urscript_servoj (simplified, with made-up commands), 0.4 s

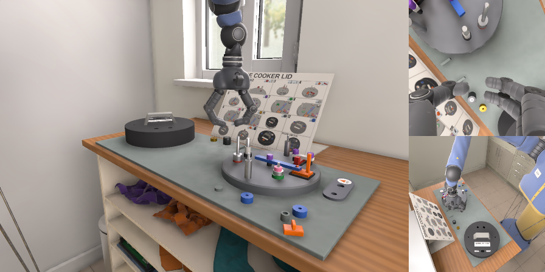R joints 113 19 -123 99 -62 19 8, 777 -50 95, -3 0 -100, -94 35 3, 28, tips 0 -26 159, 15 24 160, -15 24 160. Torso joints 715. Base. Camera 362 -701 278, 43 86 -27, 89 -45 -1
servoj([1.9716, 0.3321, -2.1524, 1.7255, -1.0806, 0.3297, 0.1401])
rq_move(208)
set_thumb([0.000, -0.026, 0.159])
set_index([0.015, 0.024, 0.160])
set_middle([-0.015, 0.024, 0.160])
set_torso([0.715])
set_base([0.000, 0.000, 0.0000])

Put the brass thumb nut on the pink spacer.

servoj([2.0103, 0.1308, -2.2373, 1.6336, -0.9641, 0.4132, -0.6353])
set_thumb([0.000, -0.027, 0.159])
set_index([0.015, 0.025, 0.161])
set_base([0.000, 0.000, -0.0002])
